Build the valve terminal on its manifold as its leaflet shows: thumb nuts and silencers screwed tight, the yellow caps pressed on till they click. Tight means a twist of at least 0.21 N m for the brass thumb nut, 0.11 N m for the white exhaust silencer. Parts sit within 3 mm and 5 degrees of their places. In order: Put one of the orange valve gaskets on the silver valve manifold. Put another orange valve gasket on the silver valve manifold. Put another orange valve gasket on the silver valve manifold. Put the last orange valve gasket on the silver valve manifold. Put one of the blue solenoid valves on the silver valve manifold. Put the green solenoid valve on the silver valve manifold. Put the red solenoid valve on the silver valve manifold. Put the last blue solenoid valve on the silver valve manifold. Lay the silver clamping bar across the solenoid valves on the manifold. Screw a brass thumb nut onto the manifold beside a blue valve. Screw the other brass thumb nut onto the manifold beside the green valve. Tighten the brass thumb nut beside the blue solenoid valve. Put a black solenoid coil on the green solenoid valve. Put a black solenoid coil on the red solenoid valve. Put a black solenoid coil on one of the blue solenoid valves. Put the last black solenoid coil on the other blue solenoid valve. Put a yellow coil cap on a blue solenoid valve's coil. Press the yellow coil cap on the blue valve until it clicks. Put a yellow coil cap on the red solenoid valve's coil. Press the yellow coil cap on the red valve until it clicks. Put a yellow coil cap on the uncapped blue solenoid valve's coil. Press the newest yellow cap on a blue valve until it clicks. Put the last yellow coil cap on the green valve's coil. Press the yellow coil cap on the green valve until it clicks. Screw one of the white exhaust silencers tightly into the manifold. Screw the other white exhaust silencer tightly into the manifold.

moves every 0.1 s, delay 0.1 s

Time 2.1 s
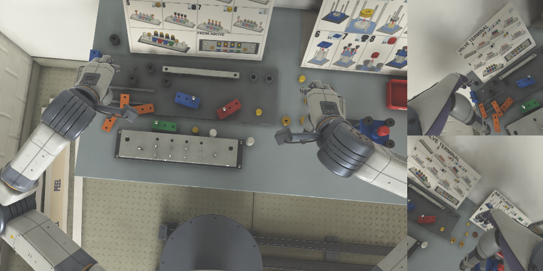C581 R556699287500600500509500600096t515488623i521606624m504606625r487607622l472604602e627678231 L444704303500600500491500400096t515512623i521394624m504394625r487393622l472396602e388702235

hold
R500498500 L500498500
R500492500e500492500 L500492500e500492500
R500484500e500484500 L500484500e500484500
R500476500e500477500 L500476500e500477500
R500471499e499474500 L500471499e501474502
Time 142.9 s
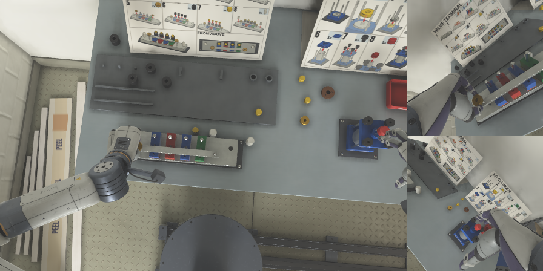C581 R612713261500600500479500598096t515488623i521606624m504606625r487607622l472604602e651662162 L453741274499600498491498400012t515472624i515435625m506455563r490457555l478458551e377676216

hold
L500500500
L500502501
L500504501499500500500
L500505500
L500505500
L500505500
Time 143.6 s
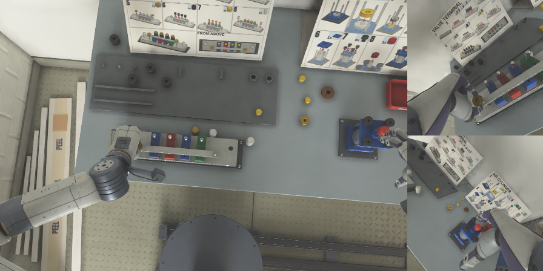C581 R612713261500600500479500598096t515488623i521606624m504606625r487607622l472604602e651662162 L453742275499600497491497400012t515472624i515435625m506455563r490457555l478458551e377676216

L500506500
L500506500
L500505500e500498502
L500504500
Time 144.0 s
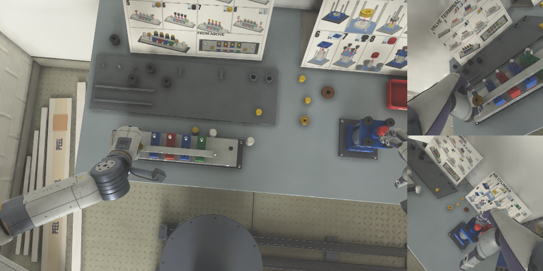C581 R612713261500600500479500598096t515488623i521606624m504606625r487607622l472604602e651662162 L453744275499600497491497400012t515472624i515435625m506455563r490457555l478458551e377677216

L500503500
hold
L500500500
hold
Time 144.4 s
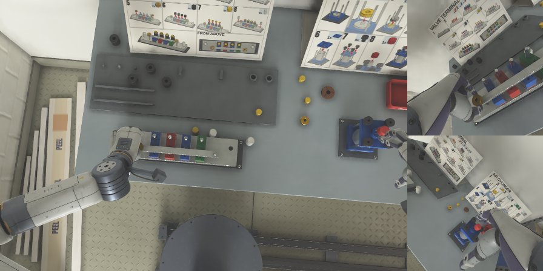C581 R612713261500600500479500598096t515488623i521606624m504606625r487607622l472604602e651662162 L453745275499600498491498400012t515472624i515435625m506455563r490457555l478458551e377676217

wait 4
Lt501488497i502510498
Lt500494499i501505499
L499500500t500501500i500499500
hold
L498500501
L492500501502500500500
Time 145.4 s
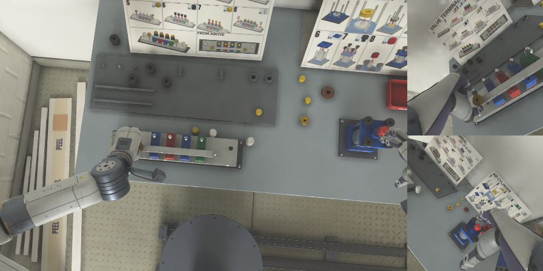C581 R612713261500600500479500598096t515488623i521606624m504606625r487607622l472604602e651662162 L453745275499600497491497400015t515474624i515433625m506455563r490457555l478458551e377676217

L486500500503500499500
L485500494
L490500488t500501500m500501504r500502504l500502503
L504500489i500499500m500502507l500501503
